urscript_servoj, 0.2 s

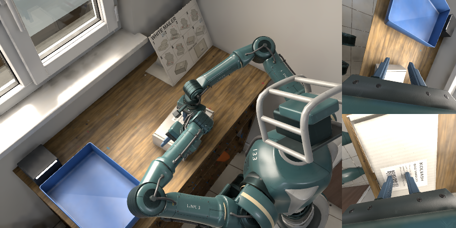R joints 114 16 -114 95 -68 72 -27, 448 -34 86, 2 0 -100, 99 13 2, 34. L joints 124 41 -98 129 94 -99 5, 381 173 197, 39 26 -88, 89 12 43, 50. Torso joints 262. Base. Camera 16 599 1185, 38 -45 -81, -76 -65 0
servoj([1.9981, 0.2827, -1.9913, 1.6559, -1.1868, 1.2642, -0.4693]) # right
rq_move(175) # right
servoj([2.1571, 0.7106, -1.7098, 2.2487, 1.6403, -1.7349, 0.0796]) # left
rq_move(139) # left
set_torso([0.262])
set_base([0.000, 0.000, 0.0000])

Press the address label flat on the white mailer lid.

servoj([1.9864, 0.2764, -1.9964, 1.6461, -1.1848, 1.2647, -0.4769]) # right
servoj([2.1560, 0.7122, -1.7112, 2.2420, 1.6374, -1.7349, 0.0723]) # left
set_base([0.000, 0.000, 0.0001])
